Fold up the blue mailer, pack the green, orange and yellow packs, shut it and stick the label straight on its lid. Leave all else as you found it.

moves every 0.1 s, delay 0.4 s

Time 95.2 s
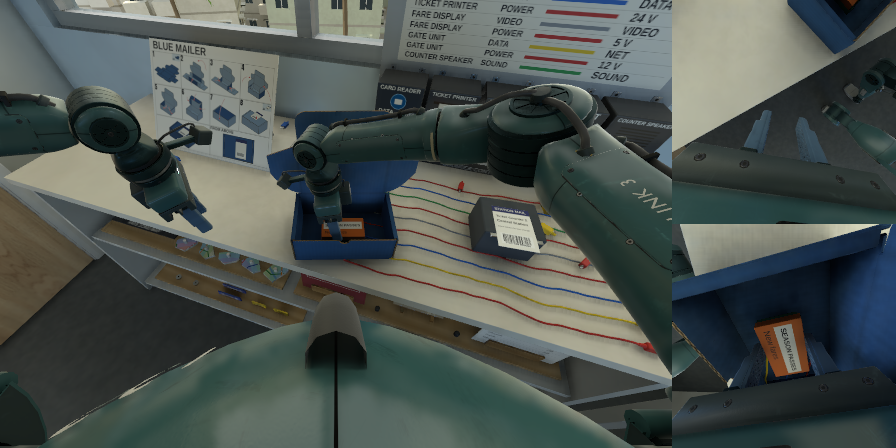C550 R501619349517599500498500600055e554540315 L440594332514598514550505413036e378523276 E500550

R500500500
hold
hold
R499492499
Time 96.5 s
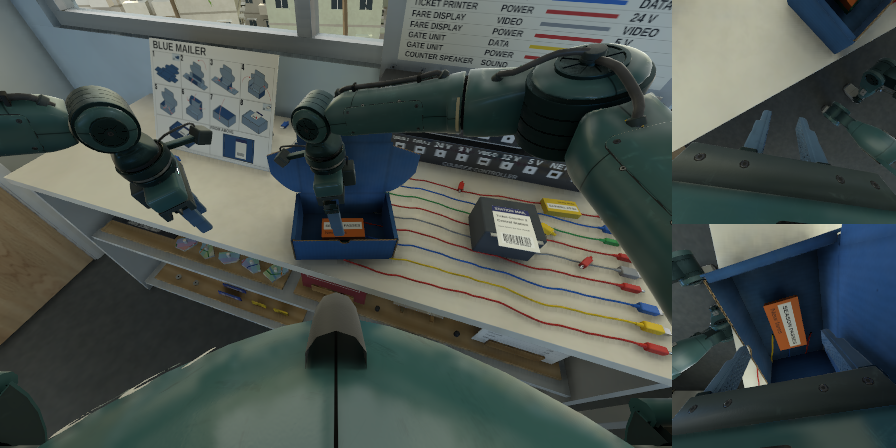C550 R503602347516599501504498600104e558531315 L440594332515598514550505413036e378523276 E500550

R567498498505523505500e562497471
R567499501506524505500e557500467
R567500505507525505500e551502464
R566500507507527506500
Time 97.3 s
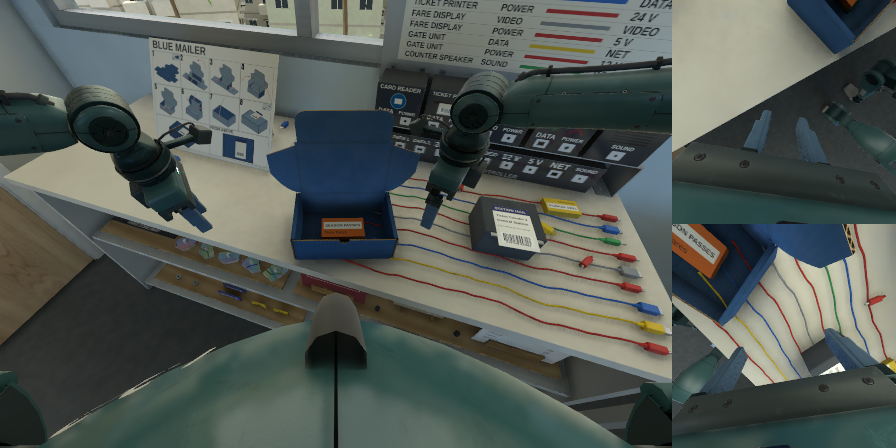C550 R556596346505599512562488578109e607523296 L440594332515598514550505413036e378523276 E500550

R568502512508528506500e518505470
R567503513508527505500
R566505515507527505500
R565508517507526505500
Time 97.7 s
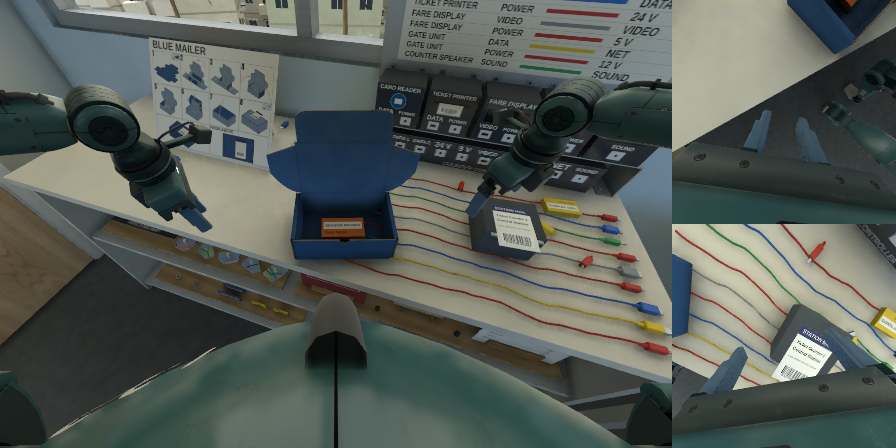C550 R584596350502598520589489545109e623528279 L440594332515598514550505413036e378523276 E500550

R564513517506522504500
R560518516505518503500
R551522515504512502500
R540524513502507501500e492509517
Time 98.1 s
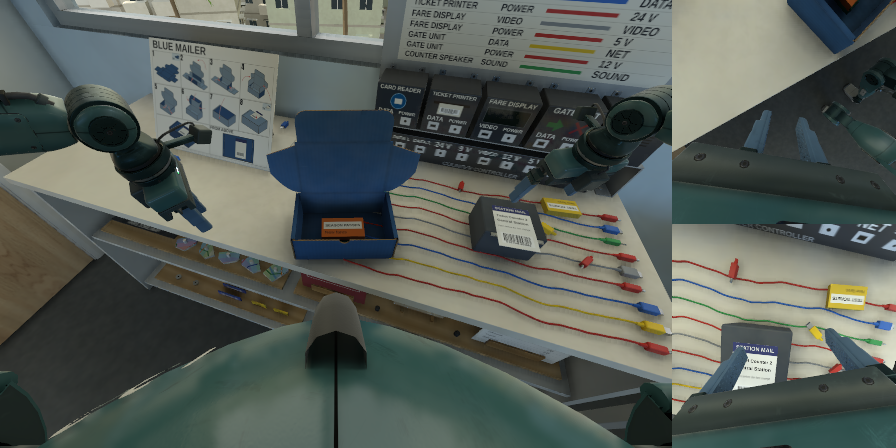C550 R612598356503595530600495505109e629531269 L440593332514598514550505413036e378523276 E500550

R527520510e492506516
R517514506
R507507503
hold
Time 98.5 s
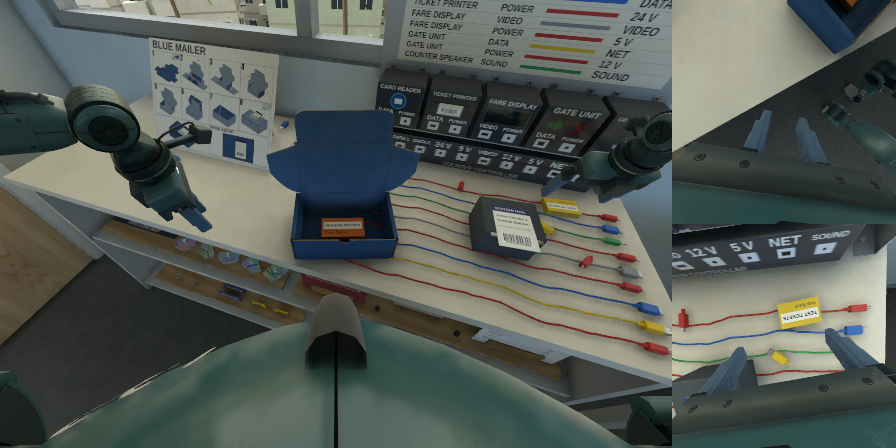C550 R636606363506594535598500481109e628535270 L440593332514598514550505413036e378523276 E500550

R499500501
hold
R500501501
R501504503
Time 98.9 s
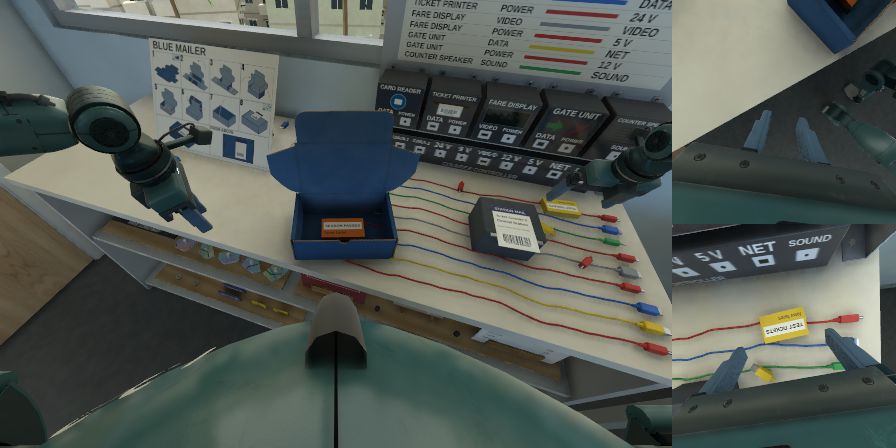C550 R643611365507594535598501480109e626538275 L440594332514598514550505413036e378523276 E500550

R501508507
R502515510
R503520512
R502521511
R501520508
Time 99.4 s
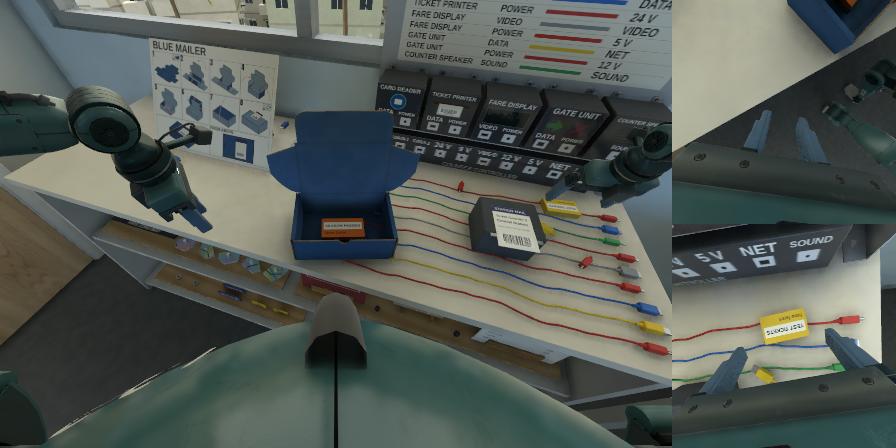C550 R643612366507594535598500480109e625538276 L440594332514598514550505413036e378523276 E500550

R501515504
R501510502
hold
hold
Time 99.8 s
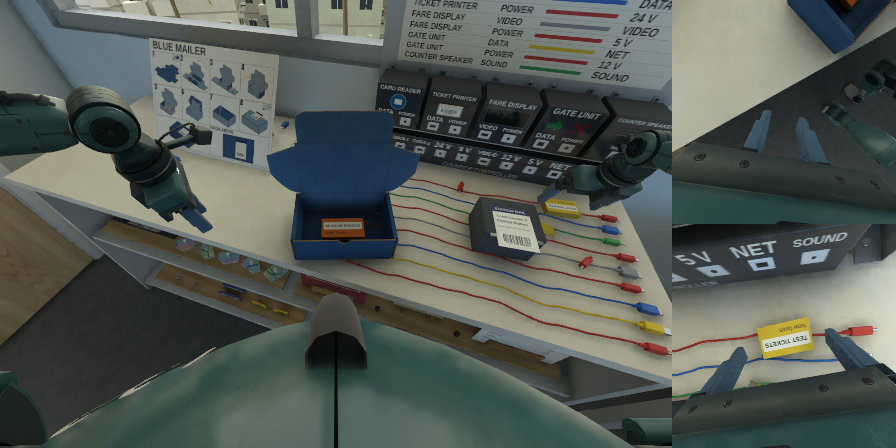C550 R644619370507594535598500480109e621544283 L440594332514598514550505413036e378523276 E500550

hold
R500500500501500500462
hold
R500500500500500500500
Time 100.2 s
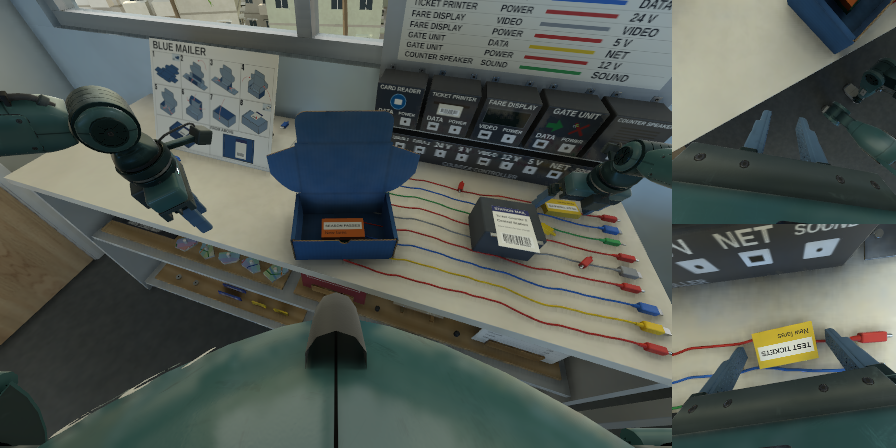C550 R644624372507594535598500480109e618547286 L440594332514598514550505413036e378523276 E500550

R500500500
hold
hold
hold
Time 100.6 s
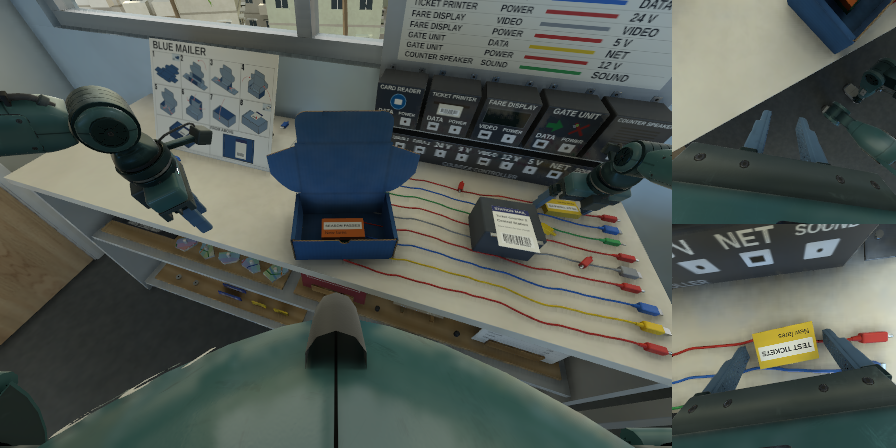C550 R644624372507593536598501480098e619547285 L440594332514598514550505413036e378523276 E500550

hold
R500500500500500500492
hold
R500497500
R500491500
R500485500
R500480500
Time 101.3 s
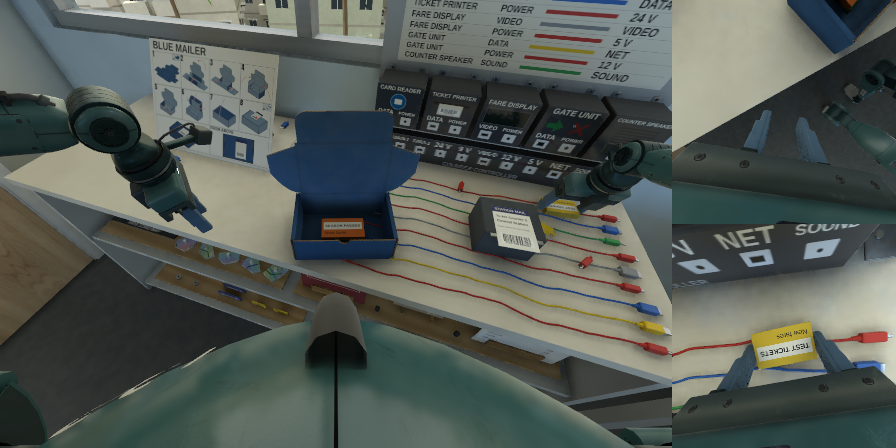C550 R644624372507593535598500480077e618547285 L440594332514598514550505413036e378523276 E500550

R500479500
R500482500
R501488500
hold
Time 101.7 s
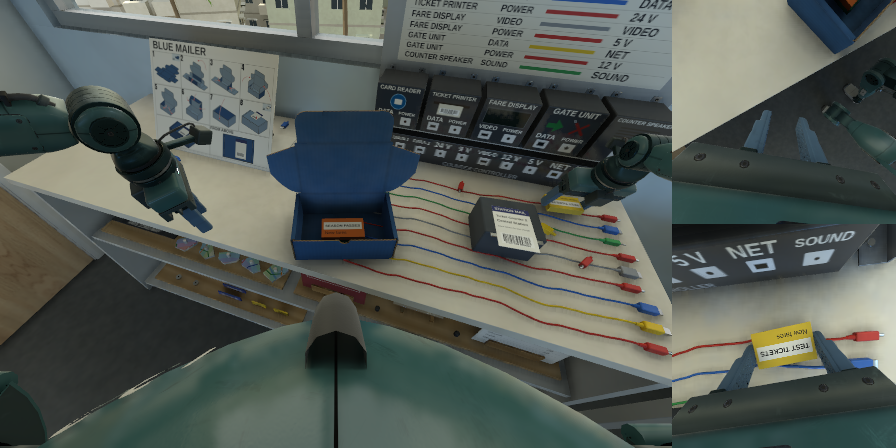C550 R644619372507593535598500480077e619545284 L440594332514598514550505413036e378523276 E500550

hold
hold
R497494499e502492498
R492486496
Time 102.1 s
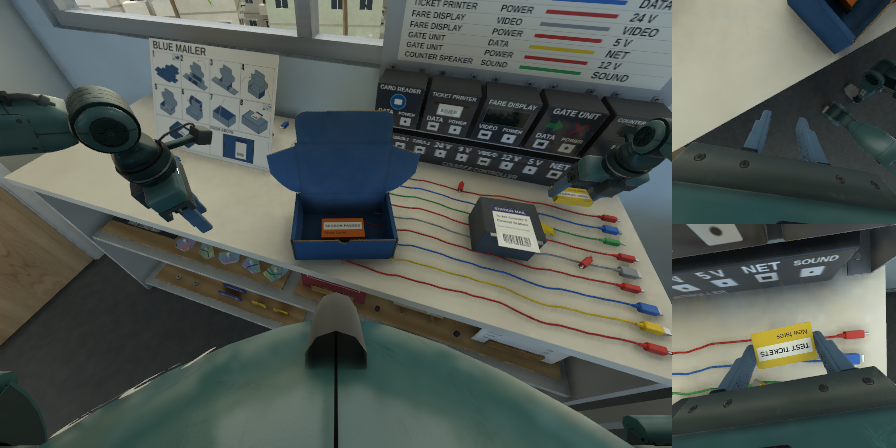C550 R644613372507593535598500480077e621542282 L440594332514598514550505413036e378523276 E500550

R486476492500499500500
R479471489
R469470486500498501500
R459474484
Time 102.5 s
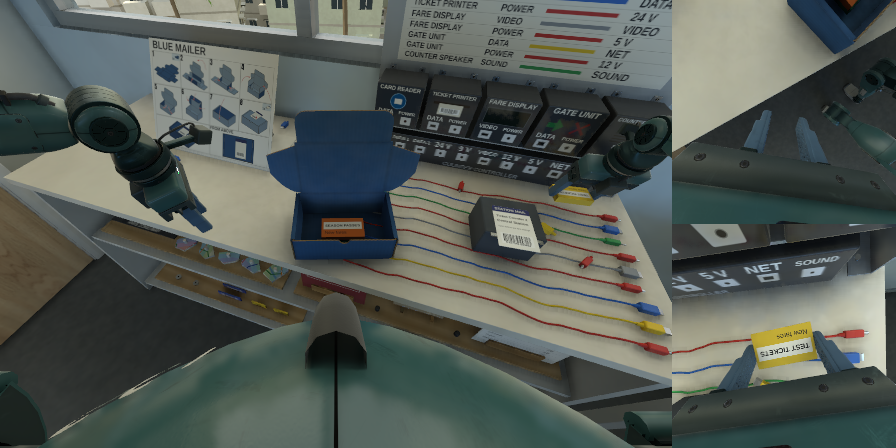C550 R643611371507593535598500480077e621540282 L440594332514598514550505413036e378522276 E500550

R450482482500497500500
R444491482499497500500e505493488
R441496482499497500500e502493494
R439498483500497501500e499494501
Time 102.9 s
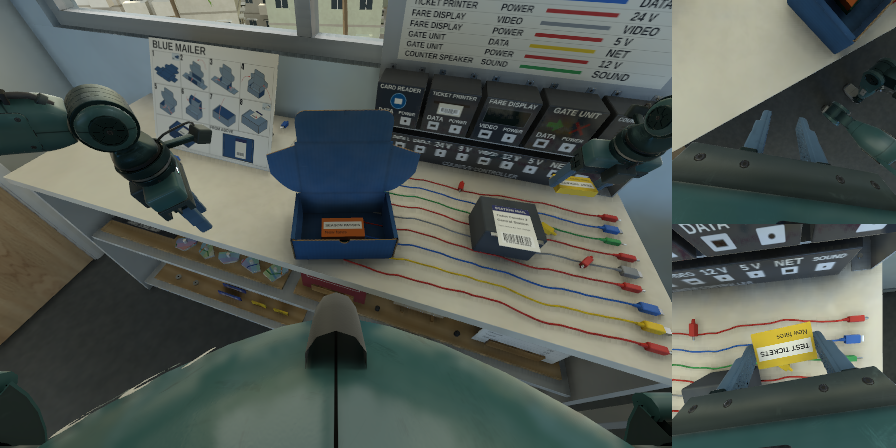C550 R633599366506593536598501482077e626533274 L440593332514598514550505413036e378523276 E500550

R439499484500497501500
R438499485500497501500
R438500488500497500500
R438500490500497500500e485491525
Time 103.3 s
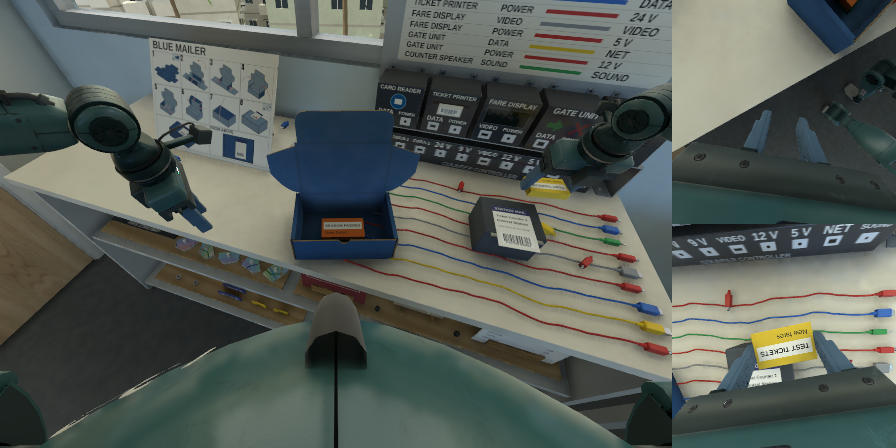C550 R609595358505593536599500486077e629530268 L440594332514598514550505413036e378523276 E500550

R437501491500497500500
R437501492500496500500
R438501492499496501500
R437501493500497501500e469494535
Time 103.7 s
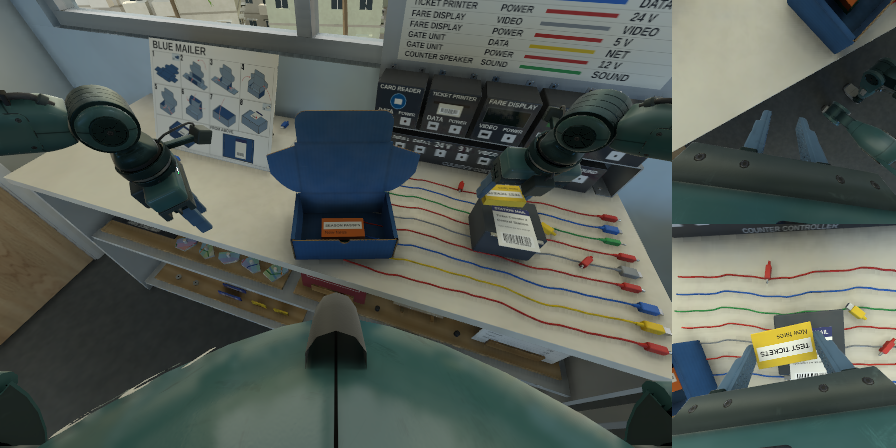C550 R583595352503593536600500490077e627529273 L440594332514598514550505413036e378523276 E500550

R437501495500497500500e464494536
R437501496500497500500e459494535
R437502498500498501500e454497533
R438502499500498501500e451500530
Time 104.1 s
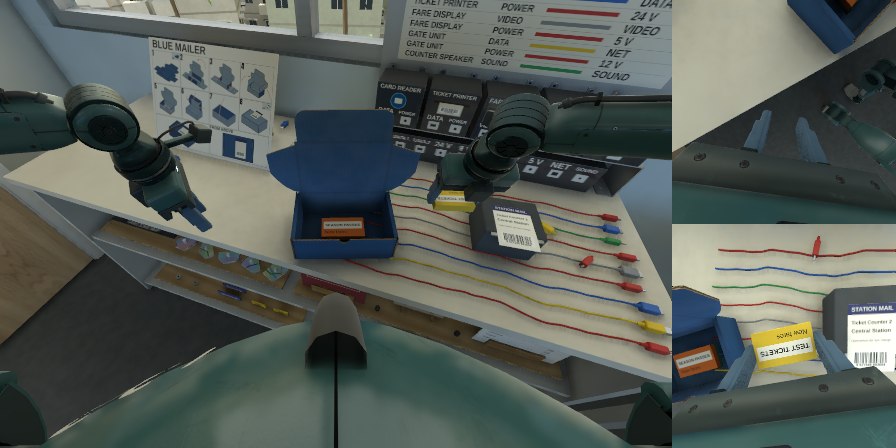C550 R556595348501593536600500495077e617525286 L440593332514598514550505413036e378523276 E500550

R440503500500498500500e451503526
R445506501501498500500e453505521
R455514502501498501500e459510516
R467522504e469514511
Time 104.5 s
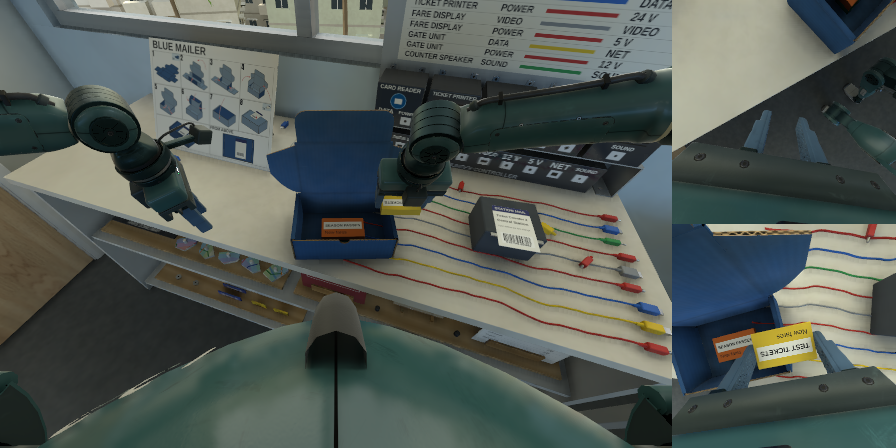C550 R529596347500593536600500499077e599523302 L440594332514598514550505413036e378523276 E500550

R482528504500499500500
R492530504500499500500
R498526503
R500520501
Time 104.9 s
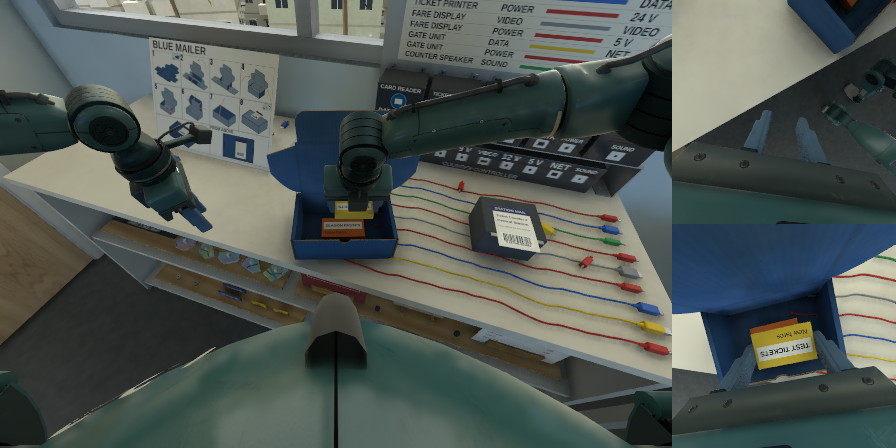C550 R508601347499593536600500501077e579526311 L440594332514598514550505413036e378523276 E500550

R500512500
R500507500
hold
R500501500500500500515
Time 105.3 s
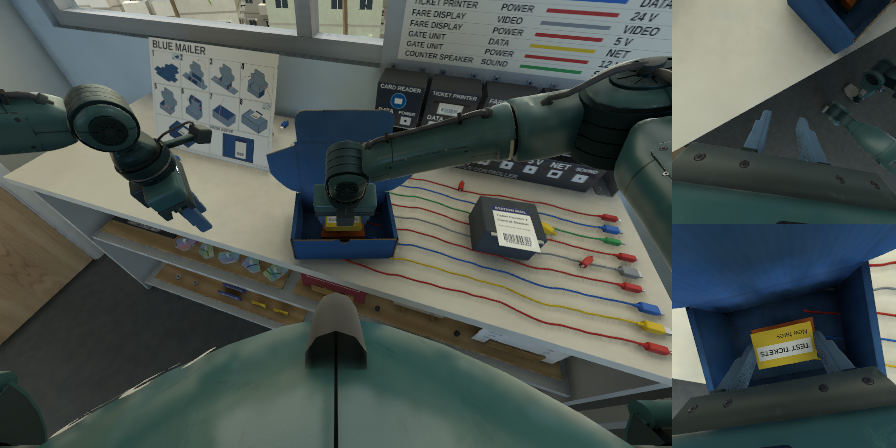C550 R504612349499593536600500502077e573533313 L440593332514598514550505413036e378523276 E500550

hold
hold
hold
hold
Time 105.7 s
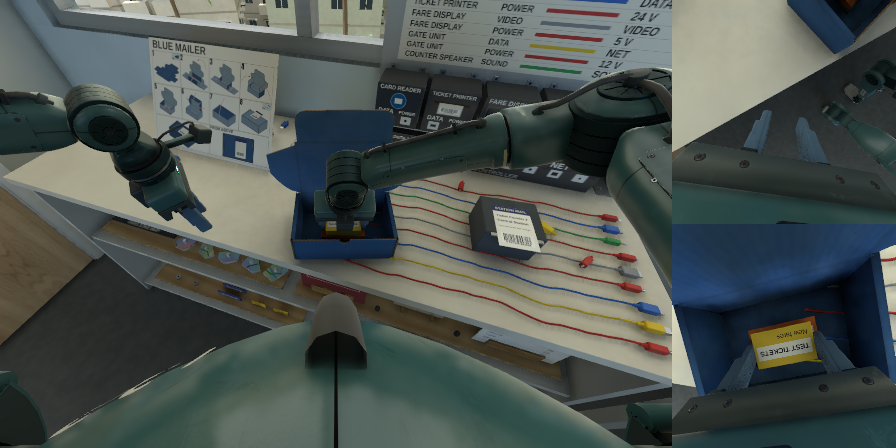C550 R504615349499593536600500502077e572535313 L440593332514598514550505413036e378523276 E500550

hold
R500493498 L502498503500501500500
R501484495500500500460 L505496507500503499500
R503474491500498500460e510482497 L509492513500505497500
R507467489500495500460e515477495 L512489518500507495500
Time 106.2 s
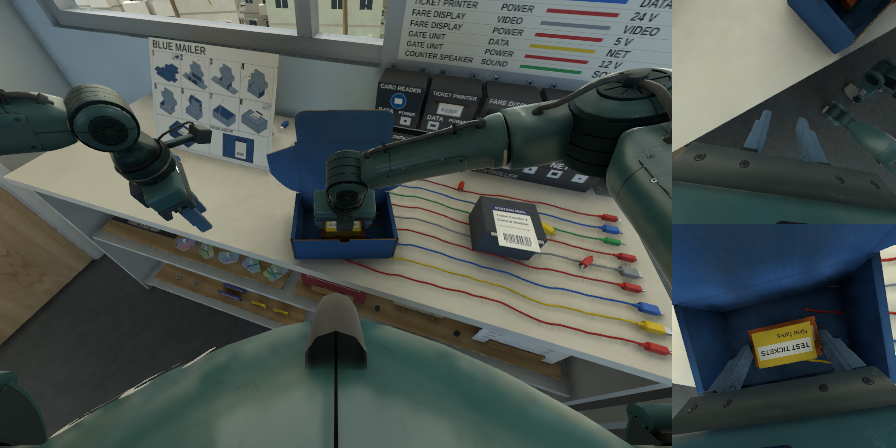C550 R504615349499593536600500502092e572536313 L440593332514598514550505413036e378523276 E500550

R515464492501488501460e527476490 L515486522501510494500
R523467495501481502465 L518484525501511494500
R533474499501473502500 L519484527501511493500
R540480503501468502500 L518483527500511493500
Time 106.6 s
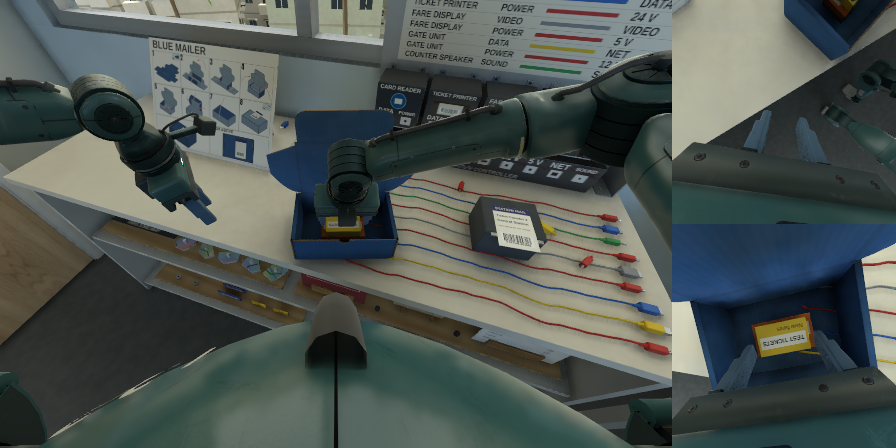C550 R505607346498593536600500504076e574532313 L442591336518598513545503411036e380522278 E500550

R542485505501466502500 L517484526500511493500
R542486506502465502500 L518484525501511493500
R542487506502465502500 L517485525501511493500
R542487505502466502500 L516484525501510494500e520500518
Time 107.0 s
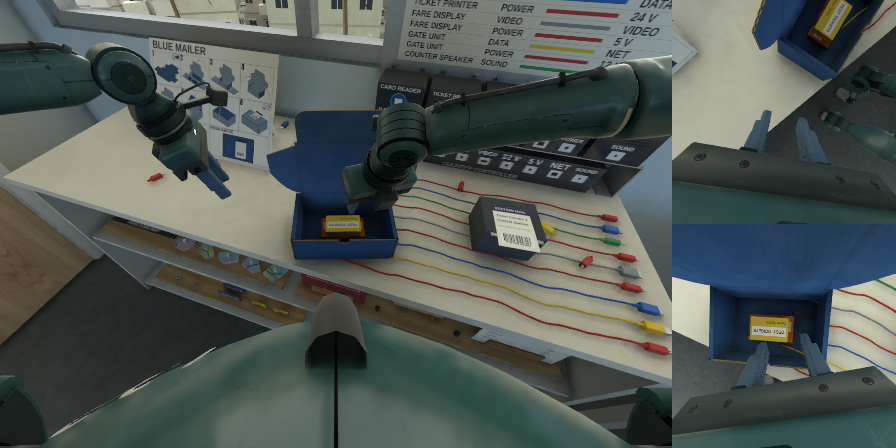C550 R516594344485592535594502535040e591524306 L449584347529595510531501405036e385521285 E500550

R540486507502466502500 L515486523501509494500e520499517
R537484510502466502500 L514486520501508495500
R528482518501468502500 L511490515500507496500
R516480528501472502500 L508494511500505497500
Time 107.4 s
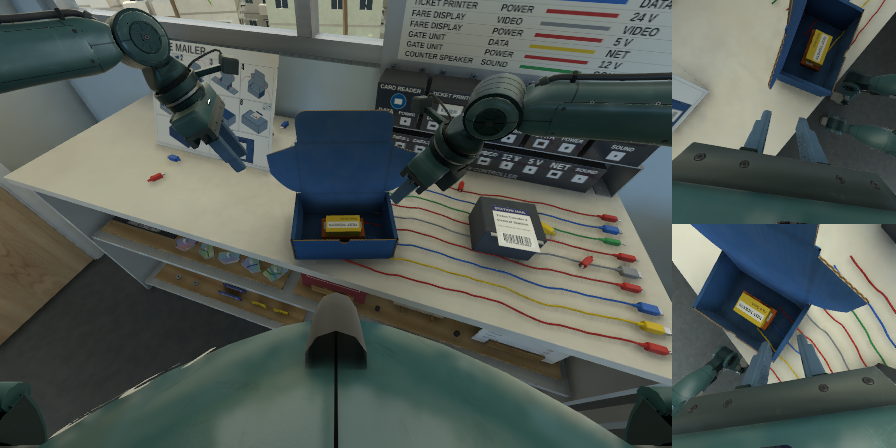C550 R534588347466590526565503576036e612526292 L457577358540592505515499401036e392523293 E500550

R504478535502477501500e474497528 L504497506
R495479537502482501500e467493531 L500499502
R493482531501488500500
R494488522501492500500
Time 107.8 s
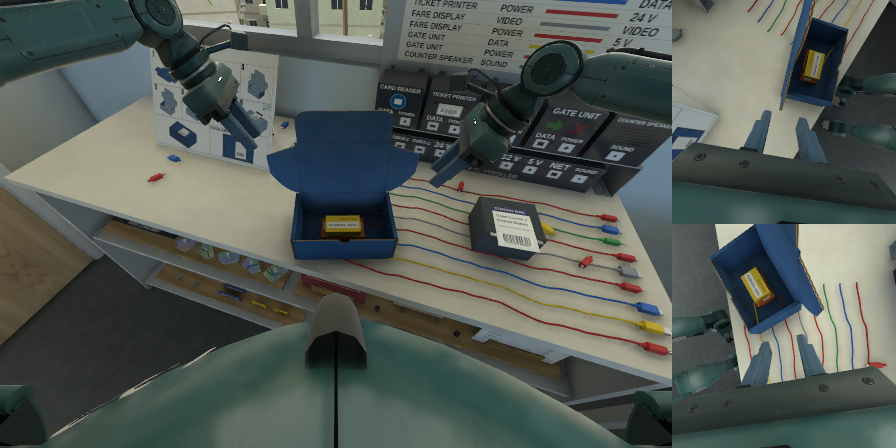C550 R548581353455589509524502597036e618530286 L462572366546589501503500400036e400523300 E500550

R497494512
R499498505
hold
R500500500500500500500
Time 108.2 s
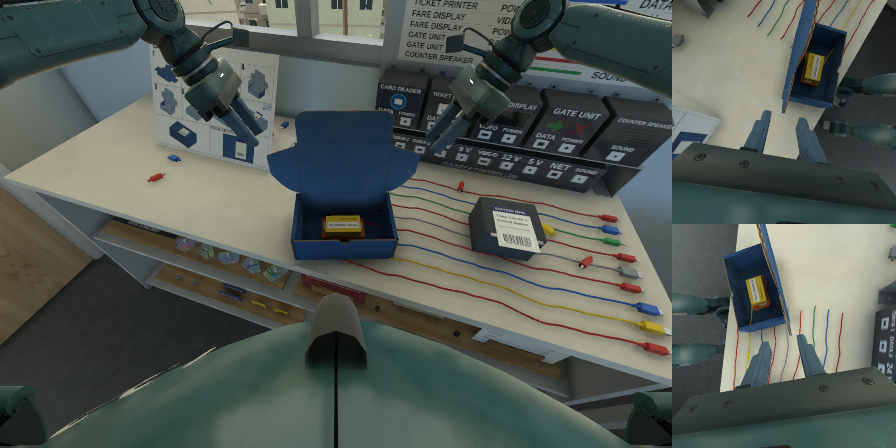C550 R547572367453588500500501600036e606528298 L462572367547588501502500400036e402523301 E500550

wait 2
R499503500 L502502500
R497506500 L503506500
R494512500 L506512500
R491517500 L509517501
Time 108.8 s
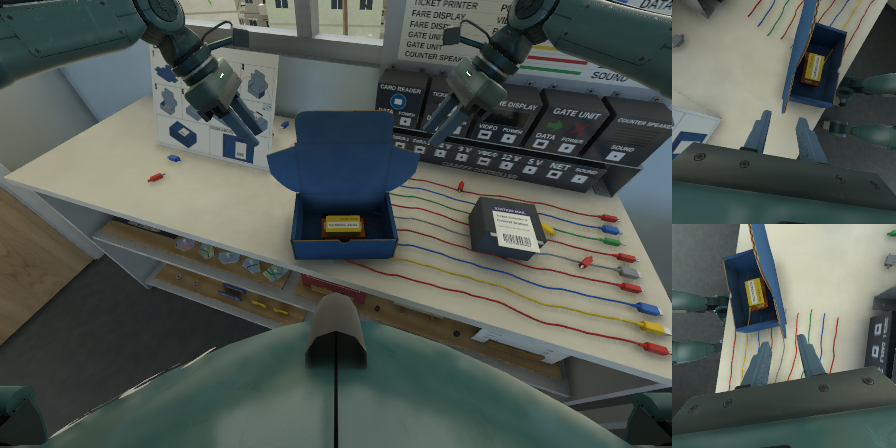C550 R546571369452588499498500600036e602528300 L462572367547588501502500400036e402523301 E500550

R489520500 L511520501
R489520500 L511520500
R491516500 L509516500
R494511499500500500464 L506512500500500500464
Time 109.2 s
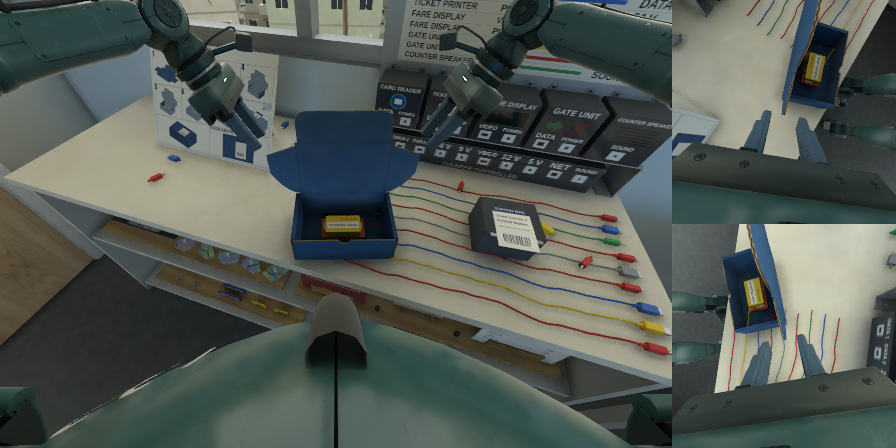C550 R545574369452588499498500600036e602529301 L464574367547588501502500400036e402525301 E500550

R497506500 L504506500
hold
L500500499
hold
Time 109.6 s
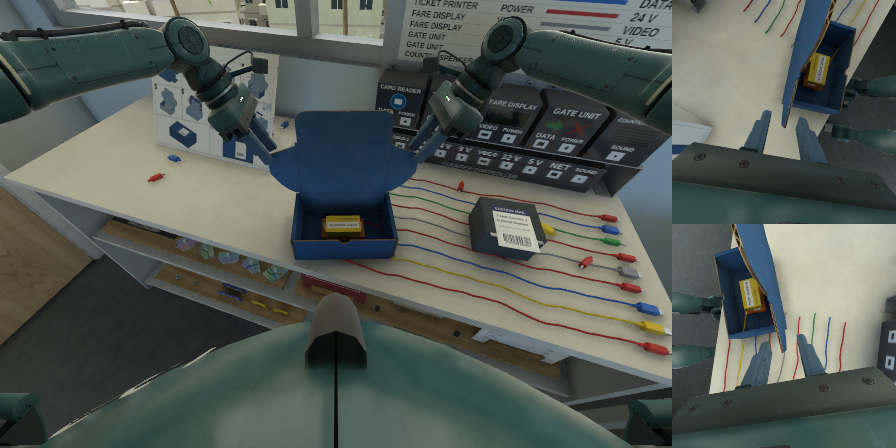C550 R541582369453588499498500600036e600533302 L468582367547588501502500400036e404528303 E500550

hold
hold
hold
hold
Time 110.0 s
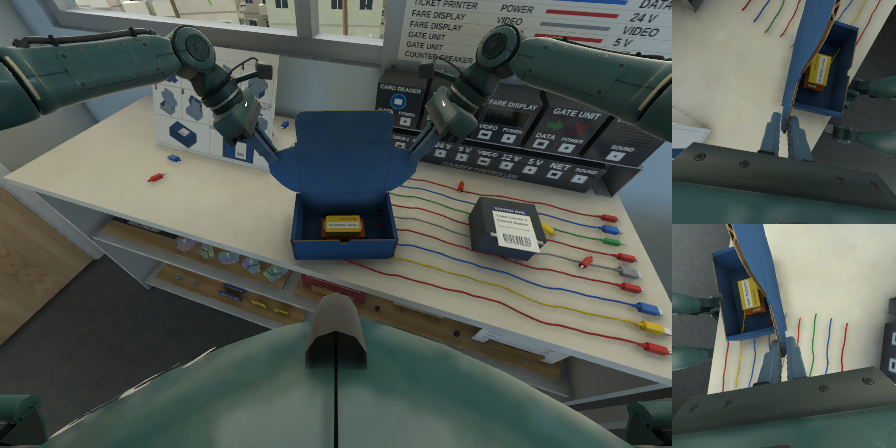C550 R540583369452588499498500600004e600533302 L469584367547588501502500400007e405529303 E500550

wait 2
R500500498500505500500 L500500499501495500500e496495497
R500500495500512500500e513493490 L500500496501489500500
R499501491501521500500 L501500492501479500500
R498501489500529499500 L503500489501470500500
R496501487500534499500 L505500488500466500500e488477486
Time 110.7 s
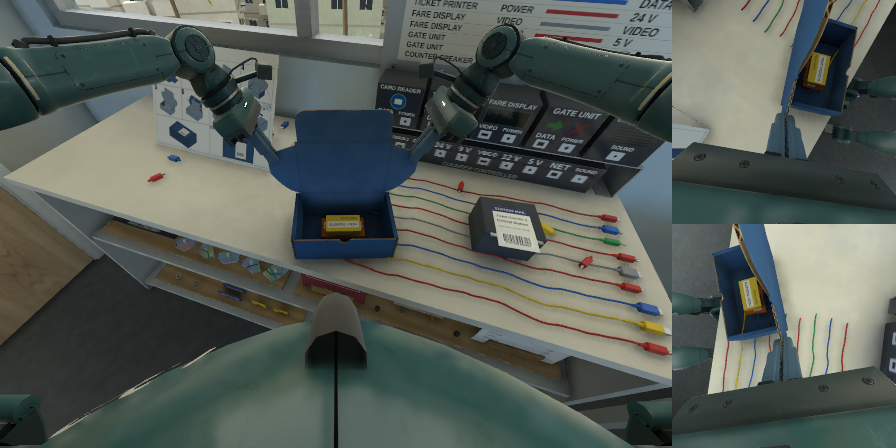C550 R540583369452588499499500600002e600533302 L469584367547588501503500400002e404529303 E500550

R494501487499536499500 L507500489500465500500e499467490
R492501488499535500500 L508500489501465500500e507465494
R491501489500534500500 L509500490501465500500e515467498
R490502489500533500500 L510500490501467500500e519474502
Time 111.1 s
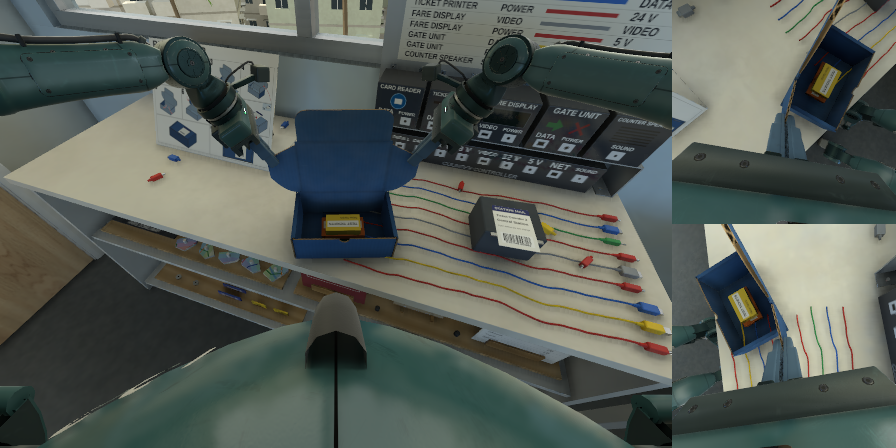C550 R539583365455588516533499595002e607530297 L470584363543588518537501407002e399524299 E500550

R489502490501533500500e489491507 L512501491502467499500e518489507
R488503491502534501500e488506512 L513501492503466499500e516505513
R487504491503534501500e484511516 L514502492505466498500e520508516
R487505490506533502500 L515504492508467497500
